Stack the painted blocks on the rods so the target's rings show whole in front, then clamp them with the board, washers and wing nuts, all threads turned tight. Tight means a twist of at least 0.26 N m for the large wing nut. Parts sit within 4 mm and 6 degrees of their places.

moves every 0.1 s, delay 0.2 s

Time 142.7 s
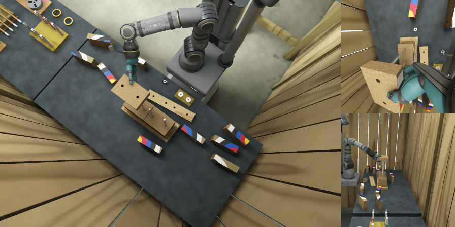C578 R456733334506499400500600499028t513518604i517559605m503559605e532698392

R499500498499500501500
R498501497498500502500
R498503496497499502500
R499503496497499502500
R499504497498499502500
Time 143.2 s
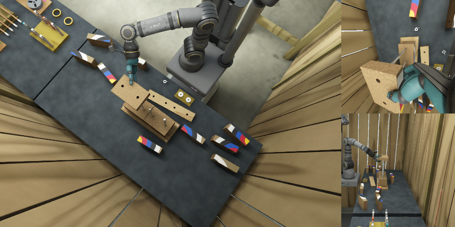C578 R455733333506498400499600498028t513518604i517559605m503559605e532698392

R500504498
R500508499499500501500
R500512499
R499517500
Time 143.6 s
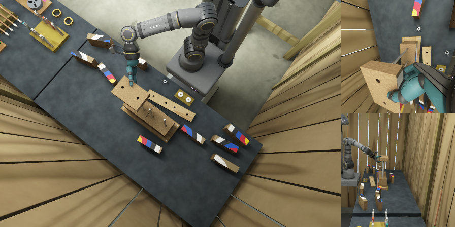C578 R455735332507496400497600496028t513518604i517559605m503559605e532698392

R499520500
R499523500
R500526499t500520494m501493498
R499533499
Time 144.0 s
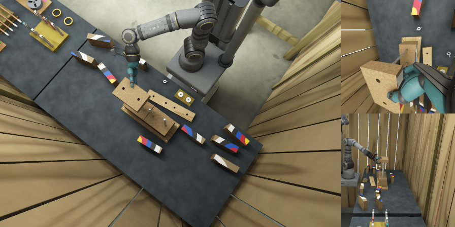C578 R455740332507496400497600496028t513518604i517559605m503559605e531698392

R499541499
R499550500
R499557500
R499560500
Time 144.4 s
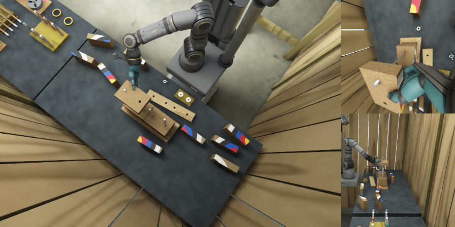C578 R455752332507496400497600496028t512518604i517559605m504559605e527698392

R499561499
R499559499
R500553499
R500537499
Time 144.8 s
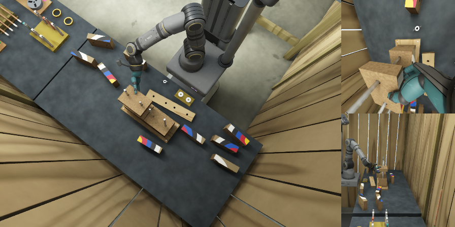C578 R455770332507496400497600495028t511518604i517558605m504559605e517699391

R500521499
hold
Rt503521495i500487497m500492498
hold
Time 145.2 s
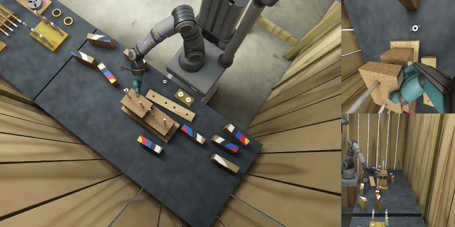C578 R455780332507496400497600496028t511518604i517558605m504559605e510700391

hold
R502502504t501511498i500493499m500496499
R504504508t499500500i500499500m500499500
R507505511t499499500i500501500m500501500
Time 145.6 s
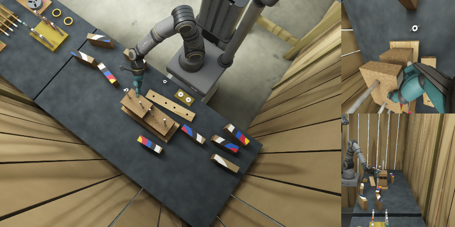C578 R455780332507496400497600496029t512518604i518559605m503559605e510700390

R508504512t499499500m500502500
R509505513t499499499i499502499m500503499
R508506511t499498499i499502499m500503499
R506507509t500492500i500509500m500508500
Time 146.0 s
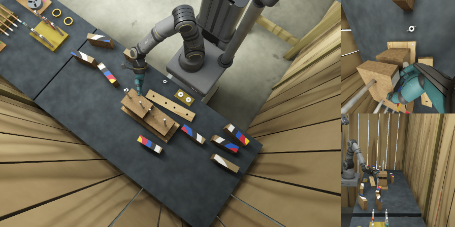C578 R458781336507496400497600496033t512516605i518561605m503562605e511700391

R505505507t500490500i500513500m500510500
R506503508i500513500
R507498509500500499500t501496500i500506500m500505500
R511486508499501496500i500506499
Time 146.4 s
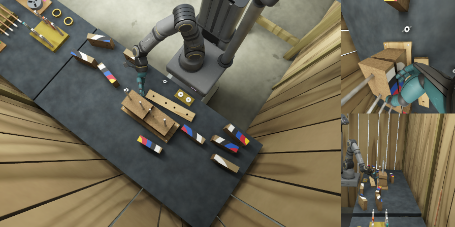C578 R460783338507496400497600496051t512507604i518570605m503571605e511700392

R515470504497504492500i501500500
R519450496495507484500i500498500
R521433487492511478500
R519424477489515472500
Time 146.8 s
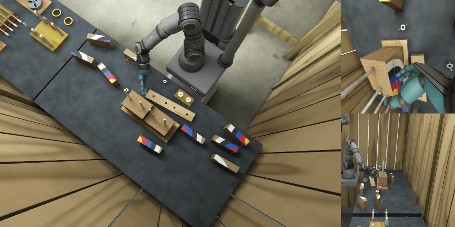C578 R464774340502492400506600492055t513506604i518574605m503573605e520698392

R515421470487518469500i500499500
R509424462484521466500e553508502
R504428457483524465500e545510502
R498436452482527465500
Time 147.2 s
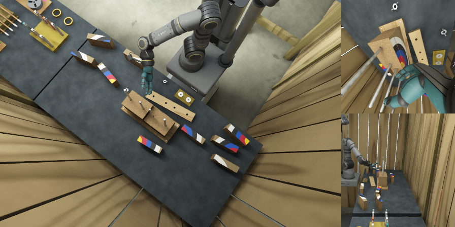C578 R468752332482484403530593479054t513506604i518573605m503573605e540699393

R495445449482529466500
R492455446483532467500
R492465444484533468500
R493475443485535469500
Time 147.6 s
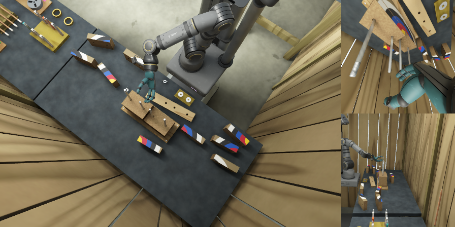C578 R466734318448480417550571451054t513506604i518573605m503573605e550702394

R496485443486536470500
R500495444488536470500
R505503445489536471500
R509510450490534472500
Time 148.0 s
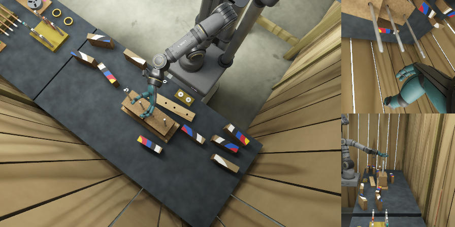C578 R463728299414494450543543421054t513506604i518573605m503573605e550702394

R513517455492532474500
R516526458492531473500
R519534458491532472500
R520545459489533471500e510521441
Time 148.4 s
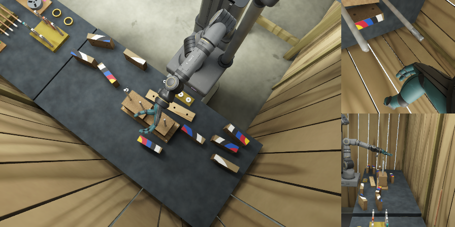C578 R466731287403513478525527407054t513506604i518573605m503573605e551703383

R521556460488534470500
R519567466487534470500
R516576471486533471500
R511583478486531473500
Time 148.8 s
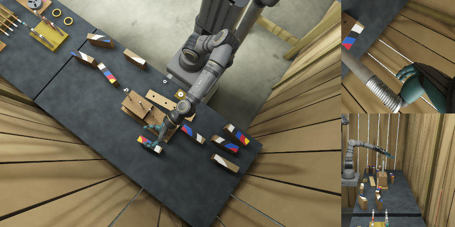C578 R473750275412545513491510401054t513506604i518573605m503573605e554710364

R505586483487528476500
R499587489487525479500
R494585493488522482500
R493574497490517487500
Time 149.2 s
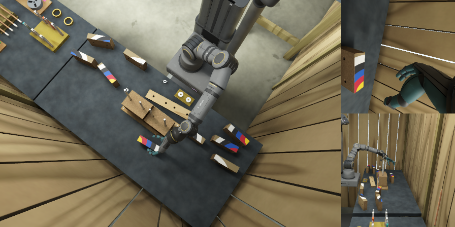C578 R476774270430566528465502406054t513506604i518573605m503573605e554723349

R493559499493512491500
R495537501
R497519501498503497500
hold
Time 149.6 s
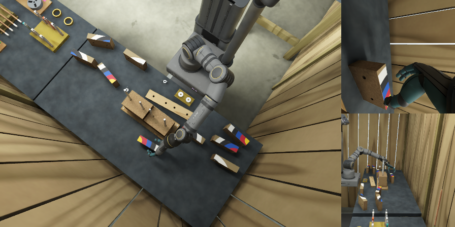C578 R475796270444576531450499413054t513506604i518573605m503573605e553732341

hold
hold
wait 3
R499499501
hold
